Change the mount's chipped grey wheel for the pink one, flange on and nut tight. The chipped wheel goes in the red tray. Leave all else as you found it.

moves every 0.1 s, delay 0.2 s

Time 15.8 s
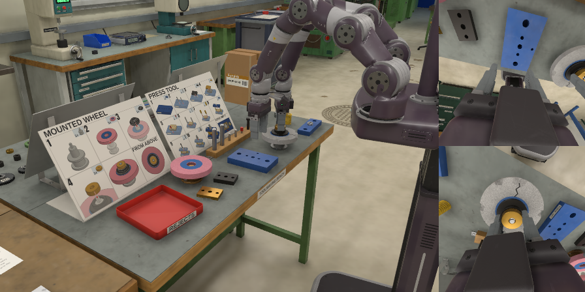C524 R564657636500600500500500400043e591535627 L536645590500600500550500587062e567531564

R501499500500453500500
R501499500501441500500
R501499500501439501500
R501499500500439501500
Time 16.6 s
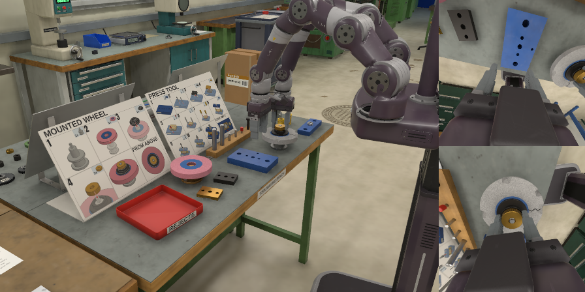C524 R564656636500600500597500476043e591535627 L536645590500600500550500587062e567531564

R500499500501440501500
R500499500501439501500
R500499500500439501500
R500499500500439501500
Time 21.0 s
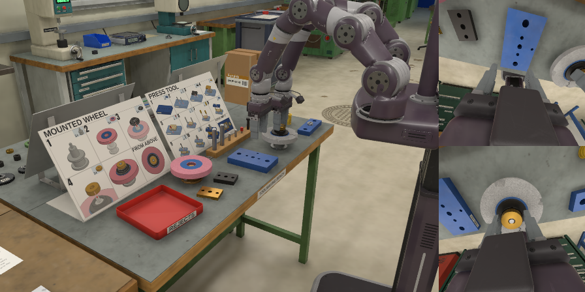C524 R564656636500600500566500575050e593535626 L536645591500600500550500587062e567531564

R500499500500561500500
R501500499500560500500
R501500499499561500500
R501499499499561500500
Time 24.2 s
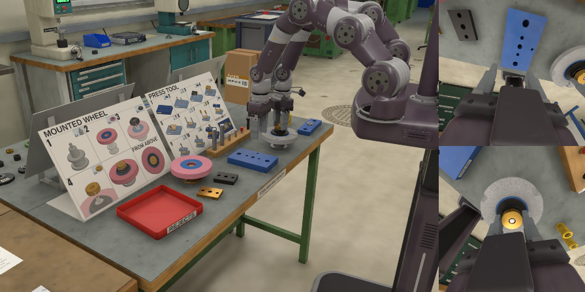C524 R564656636500600500434500575043e593536626 L536645590500600500550500587062e567531564

R501499500501439501500
R501499500501440501500
R500499500501440501500
R500499500501439501500
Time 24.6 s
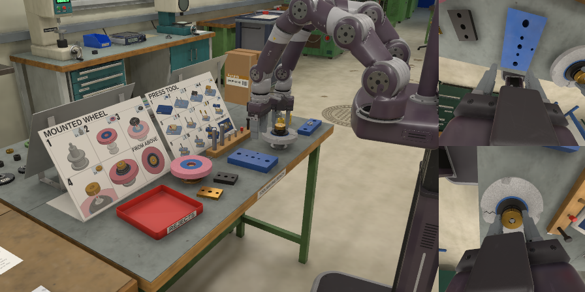C524 R564656636500600500400500498043e593536626 L536645590500600500550500587062e567531564

R500499500501439501500
R500499500500443501500
R500499500500463501500
hold
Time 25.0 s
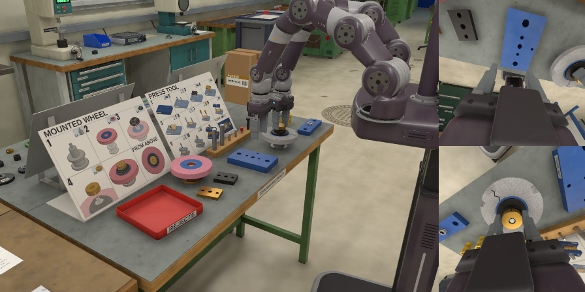C524 R564656636501600500429500429043e593536626 L536645591500600500550500587062e567531564

hold
hold
R500499500500500501510
R500499500500500501507
hold
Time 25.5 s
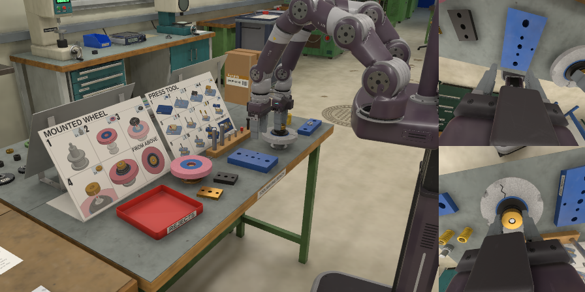C524 R564656636501600500447500415043e593536626 L536645590500600500550500587062e567531564

hold
R502499499500514500500
R502499499500537500500e496499502 Le500501500
R501499499500554500500
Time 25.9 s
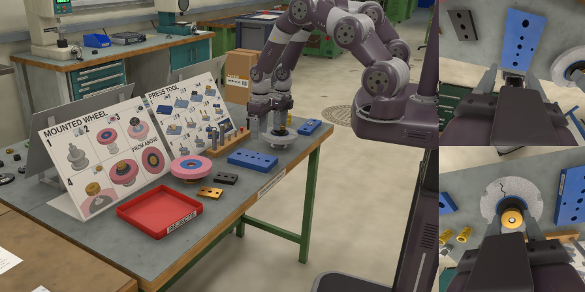C524 R564656636500600500446500416050e593536626 L536645591500600500550500587062e567531564

R500500499500560500500
R500500499499561500500
R501499499499561500500
R501499500500561500500
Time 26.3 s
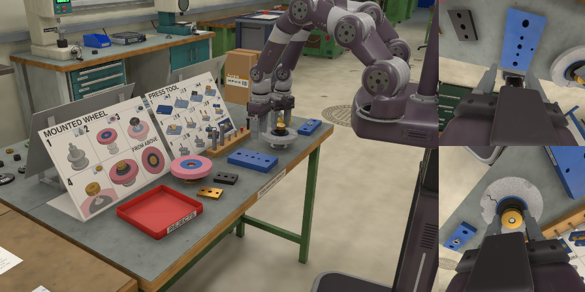C524 R564656636500600500406500466050e592535626 L536645591500600500550500587062e567531564

R501499500500561500500
R501499499500560500500
R501499499500560500500
R501499499499561500500
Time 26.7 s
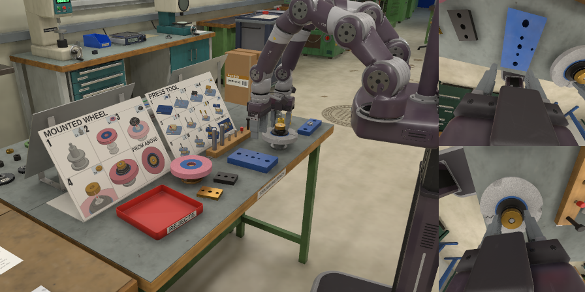C524 R564656636500600500420500560050e592535626 L536645591500600500550500587062e567531564

R501499500499561500500
R501499500499561500500
R500499499500561500500
R500499499500561499500
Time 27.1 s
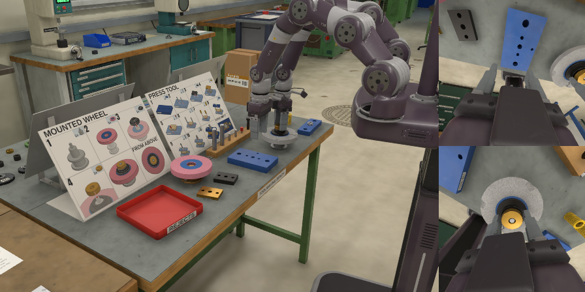C524 R564656636500600500485500599050e593535626 L536645591500600500550500587062e567531564

R501499499499561500500
R501499500499561500500
R501499500500561500500
R501499499500560500500
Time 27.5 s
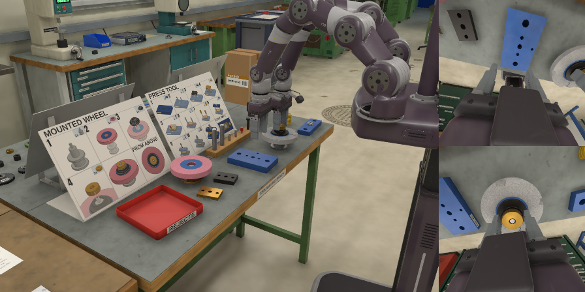C524 R564656636500600500566500575050e592535626 L536645591500600500550500587062e567531564

R501499499500561500500
R501499499499560500500
R500499499500560500500
R501499499500561500500
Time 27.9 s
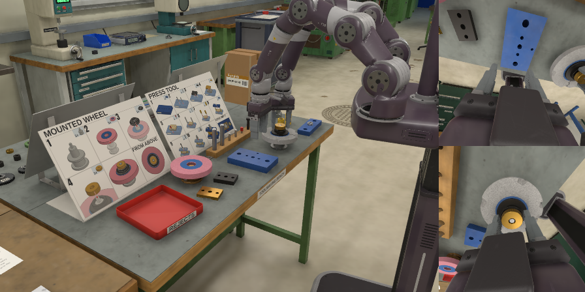C524 R564656636500600500600500496050e592535626 L536645591500600500550500587062e567531564

R501499499500561500500
R501499500500562500500
R501499500500562500500
R501500499500547500460
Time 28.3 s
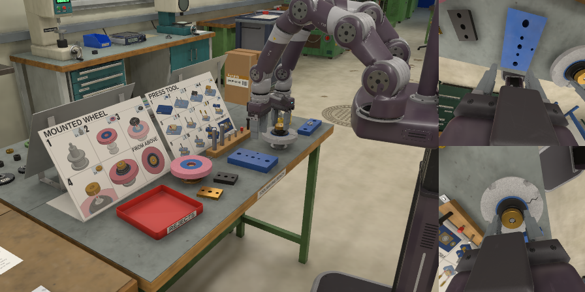C524 R564656636500600500552500414050e592535626 L536645591500600500550500587062e567531564

R501500499500524500460
R500499500500506501460
R500499500500500501490
R500499500500487500490
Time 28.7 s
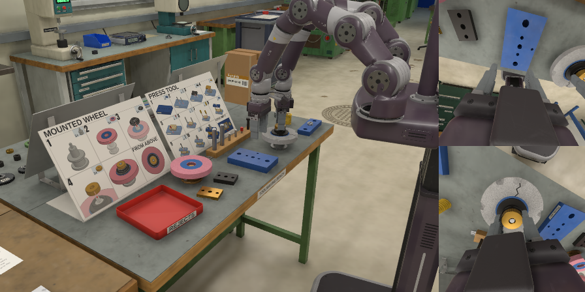C524 R564656636500600500500500400043e593535626 L536645591500600500550500587062e567531564

R500499500500463500490
R500499500501446501500
R500499500501439501500
R500499500501438501500
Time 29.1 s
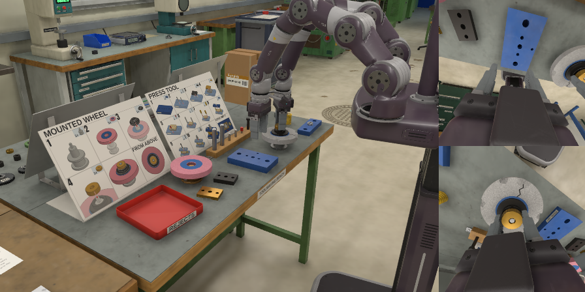C524 R564656636500600500522500402043e593535626 L536645590500600500550500587062e567531564

R500499500501439501500
R500499500501440501500
R500499500501439501500
R500499500501439501500
